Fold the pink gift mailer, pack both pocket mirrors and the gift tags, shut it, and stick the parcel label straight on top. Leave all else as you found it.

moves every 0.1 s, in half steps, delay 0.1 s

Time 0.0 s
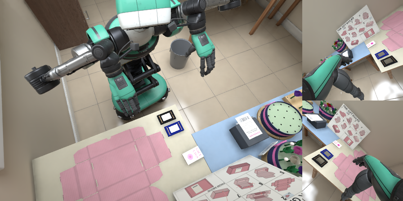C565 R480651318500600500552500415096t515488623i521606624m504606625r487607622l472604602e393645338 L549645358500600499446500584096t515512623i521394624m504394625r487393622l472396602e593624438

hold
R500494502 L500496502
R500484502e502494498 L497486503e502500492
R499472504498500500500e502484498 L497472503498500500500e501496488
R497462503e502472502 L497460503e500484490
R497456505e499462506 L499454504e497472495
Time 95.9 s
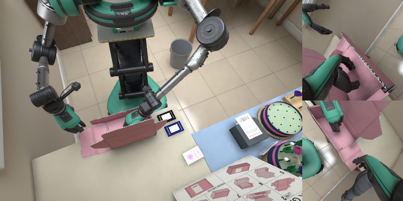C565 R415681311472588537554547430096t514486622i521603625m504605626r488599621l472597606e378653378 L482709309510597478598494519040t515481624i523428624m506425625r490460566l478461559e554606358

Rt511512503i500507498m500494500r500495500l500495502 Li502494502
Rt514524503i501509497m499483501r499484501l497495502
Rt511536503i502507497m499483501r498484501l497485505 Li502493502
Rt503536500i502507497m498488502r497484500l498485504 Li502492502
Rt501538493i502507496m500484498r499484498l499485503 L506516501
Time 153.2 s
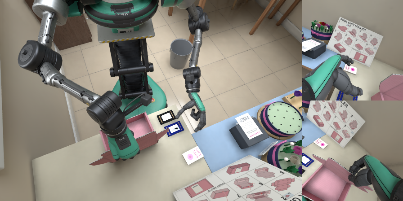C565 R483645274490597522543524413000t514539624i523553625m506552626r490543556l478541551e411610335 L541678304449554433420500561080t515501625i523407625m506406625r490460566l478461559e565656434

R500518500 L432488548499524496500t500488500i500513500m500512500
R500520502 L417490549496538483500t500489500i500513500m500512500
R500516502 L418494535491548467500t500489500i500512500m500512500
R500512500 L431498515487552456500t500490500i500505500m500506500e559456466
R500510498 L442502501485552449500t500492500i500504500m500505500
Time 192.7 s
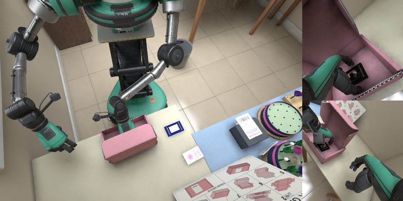C565 R415677283500600500569500427040t516519625i524574625m507574626r490540566l478539560e364638375 L473709293500600500461500592075t515497624i524410625m507404625r490460564l479461558e524652377

L500444502m500504500
L496432507
L492430519m501503500
L486432534m500502500
L480440553e509502504
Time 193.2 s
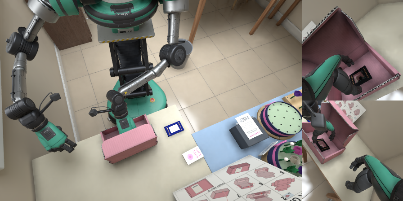C565 R415677283500600500569500427040t516519625i524574625m507574626r490540566l478539560e364638375 L472694296500600499461500592073t515497624i524410625m506408625r490460566l478461559e527651376

L478454571e510508510
L504470575
L548484568
L585492558502500498500l500500501
L604498550
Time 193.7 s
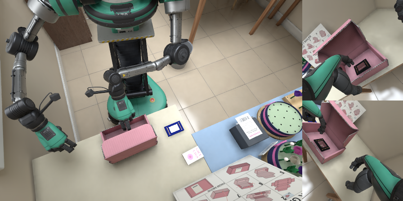C565 R414677283500600500569500427040t516519625i524574625m507574626r490540566l478539560e364638375 L475685312500600499461501592073t515497624i524410625m506409625r490460566l478461559e538655384

L607502544e599502553
L609502543e600492555
L609502533e596484556
L611502517e589476553
L607500487
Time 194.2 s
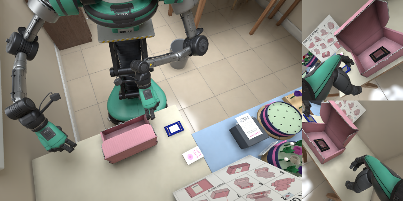C565 R415677283500600500569500427040t516519625i524574625m507574626r490540566l478539560e364638375 L502685323500600499461501592073t515497624i524410625m506409625r490460566l478461560e562653398

L600500457
L593504435500502500500
L587508425
L570530436
L544568459
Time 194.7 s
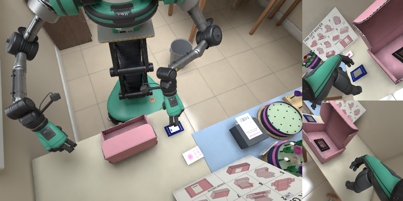C565 R415677283500600500569500427040t516519625i524574625m507574626r490540566l478539560e364638375 L529688309500600500462500592073t515497624i524410625m506409625r490460566l478461560e571647400

L520574482
L505544495
hold
hold
hold
